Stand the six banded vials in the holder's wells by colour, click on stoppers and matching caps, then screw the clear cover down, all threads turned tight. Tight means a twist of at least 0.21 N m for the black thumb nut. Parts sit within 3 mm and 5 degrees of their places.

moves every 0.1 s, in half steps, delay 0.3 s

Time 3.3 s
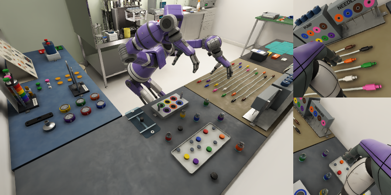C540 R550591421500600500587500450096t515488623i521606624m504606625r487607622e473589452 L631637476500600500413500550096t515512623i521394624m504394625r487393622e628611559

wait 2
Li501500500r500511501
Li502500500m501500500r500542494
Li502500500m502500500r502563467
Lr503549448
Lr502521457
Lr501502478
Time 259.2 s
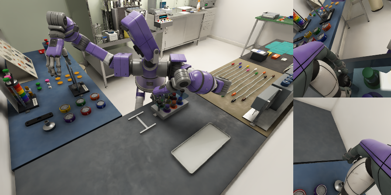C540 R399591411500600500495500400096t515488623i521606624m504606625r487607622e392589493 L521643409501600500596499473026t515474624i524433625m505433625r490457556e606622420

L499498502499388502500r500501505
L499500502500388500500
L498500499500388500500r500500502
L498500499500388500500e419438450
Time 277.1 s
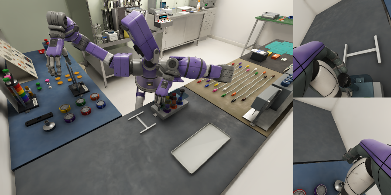C540 R399591411500600500495500400096t515488623i521606624m504606625r487607622e392589493 L521644409500600501533499594032t516476624i524430625m506430625r490460563e607605425

L500500500501454498500
hold
hold
L499500502500500500500
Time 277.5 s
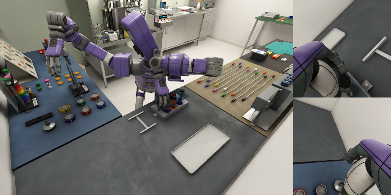C540 R398592411500600500495500400096t515488623i521606624m504606625r487607622e392589493 L520644409500600500461500592032t516477624i524429625m506430625r490460566e585591417

hold
Lt499497500i500502500m500503500
Lt499496500i500507500m500505500
L498500499501502498500t500496500i500509500m500505500
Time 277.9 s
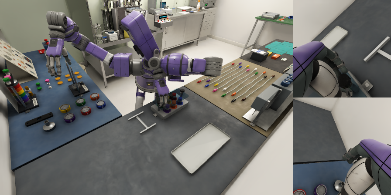C540 R399591411500600500495500400096t515488623i521606624m504606625r487607622e392589493 L520644409500600500460500591032t516477624i524429625m506430625r490460566e583590417

Lt500496500i500504500m500505500
L498500499500504500500t500501500i499500500m500501500
L500500500500512500500t501487496i498505498m500506497r500500499e513500506
L500500500500524500500t503476492i498511496m499511495r500500497
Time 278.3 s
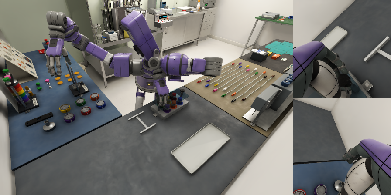C540 R399591411500600500495500400096t515488623i521606624m504606625r487607622e392589493 L520644409501600500460500592024t515473624i524435625m506434625r490460566e583590417

L500500500500538500500
L500498500500550500500i499511497r500500497
L500498500500554500500t500479493r500500497
L500498500499556502500t499476491i498513496m500510495
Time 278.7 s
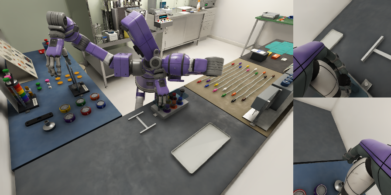C540 R398591411500600500495500400096t515488623i521606624m504606625r487607622e392589493 L520644409501600500472500596020t516471624i523436625m506436625r490460564e585591417

L498498499499556502500t498473489i498515495m500511495r500500497e560534523
L498498499500558500500t498470488i498516494m500513494
L498498499500558500500t497471488m501512495r500499497
L498498499502558501500t496471488
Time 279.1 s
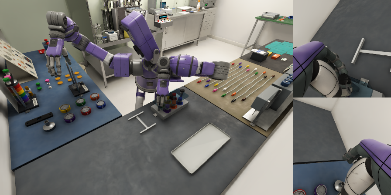C540 R399591411500600500495500400096t515488623i521606624m504606625r487607622e392589493 L521644409500600500511500599018t519470624i523436625m505438624r490460560e596598420

L498498499502558501500t494471488
L497498501500556500500r500499499
L497498501500542500500t491471487m500510495
L496498501500528500500
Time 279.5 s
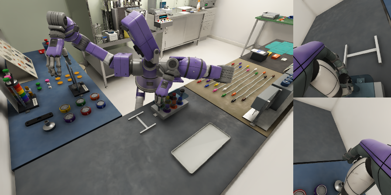C540 R399591411500600500495500400096t515488623i521606624m504606625r487607622e392589493 L521644409501600500549500587017t522470624i523436625m505439624r490459557e607605425

L495498503502522501500t488471487i498517494r499499499e512506508
L500500500500500500500
Lt486471487
hold
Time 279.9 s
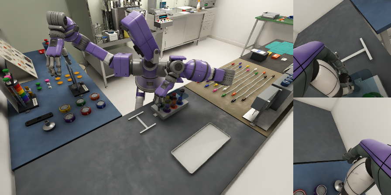C540 R399591411500600500495500400096t515488623i521606624m504606625r487607622e392589493 L521644408501600499570500571016t524469623i523435625m505440624r490458556e612611428

Lt485471487
hold
Lt490474489i498515495m501508496
L498500499500500500500t493488496i499507498m501504498
Lt500501500i500499500m499500500
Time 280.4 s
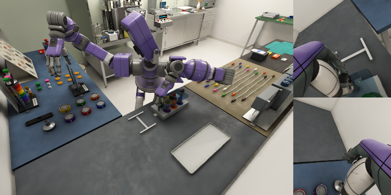C540 R399591411500600500495500400096t515488623i521606624m504606625r487607622e392589493 L521644409501600499568500573017t522469623i523435625m505440624r489457556e612611428

Lm500499500
Lt499501500i500498500m500498500
Lt499501500i500498500m500497500
L500498500500502500500t499503500i500496500m500496500
L501484503t495510500i500491500m501487500r500502504
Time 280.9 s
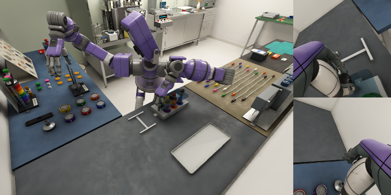C540 R399591411500600500495500400096t515488623i521606624m504606625r487607622e392589493 L521644408501600499568500574020t524472624i523434625m504439624r489457556e612610428

L501466504500502500500t493514500i500488500m501485500r500501505
L500440513500510500500t494510500i500492500m501489501r501501505
L501418523500522500500m501495501r501501506
L502412532502528501500t498501500
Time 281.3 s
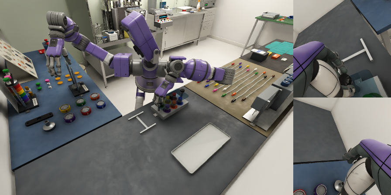C540 R399591411500600500495500400096t515488623i521606624m504606625r487607622e392589493 L521643409501600499568500573030t522476624i523429625m505432624r489458556e612610428

L503414539502528501500r500501504
L502432534502524501500e488488492
L500452525500518500500e488498486
L500476513500510500500
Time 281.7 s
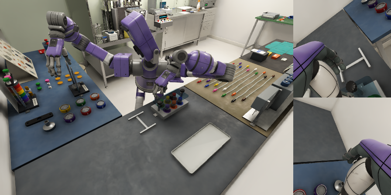C540 R399591411500600500495500400096t515488623i521606624m504606625r487607622e392589493 L521628413500600499577500564050t516486624i523421625m506421625r490459564e611605429

hold
L500498500
hold
hold
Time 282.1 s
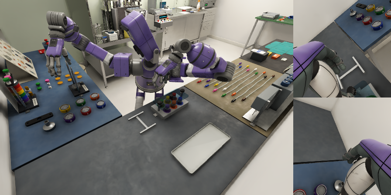C540 R399591411500600500495500400096t515488623i521606624m504606625r487607622e392589493 L521617418500600499585500553050t516486624i523421625m506421625r490460566e609603428

hold
hold
L501502498
hold
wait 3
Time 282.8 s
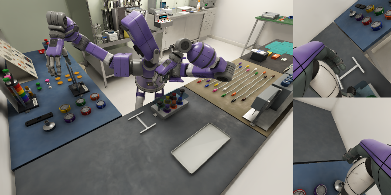C540 R399591411500600500495500400096t515488623i521606624m504606625r487607622e392589493 L521617418500600500585500552050t516486624i523421625m506421625r490460566e609603428

hold
hold
hold
hold
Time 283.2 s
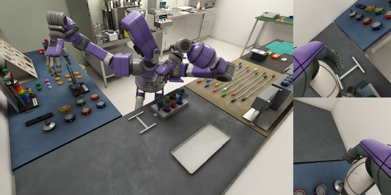C540 R399591411500600500495500400096t515488623i521606624m504606625r487607622e392589493 L521617418500600500585500552050t516486624i523421625m506421625r490460566e609603428

hold
hold
hold
hold
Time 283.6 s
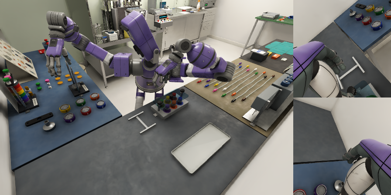C540 R399591411500600500495500400096t515488623i521606624m504606625r487607622e392589493 L521617418500600500585500552050t516486624i523421625m506421625r490460566e609603428

done
